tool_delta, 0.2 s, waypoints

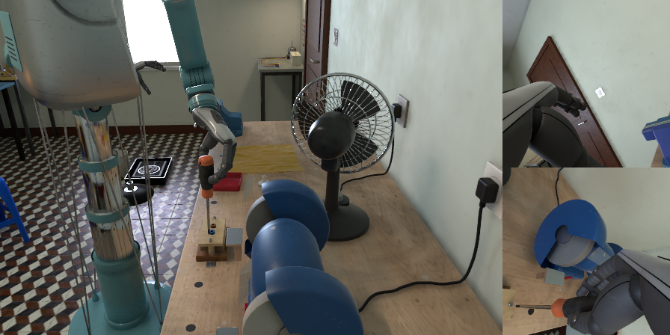R -96 364 785, -31 89 -35, 76 1 -65, 22, tips 15 28 124, 21 63 125, 4 66 125. L -408 353 1714, 70 67 25, -50 71 -49, 96, tips 15 12 123, 21 -106 124, 4 -106 125. Base. Camera 577, -1 41 91, 100 2 0

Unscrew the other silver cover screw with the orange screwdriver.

R499502500518500534485t501520494i499488497m501492498 L500500500 B500500500
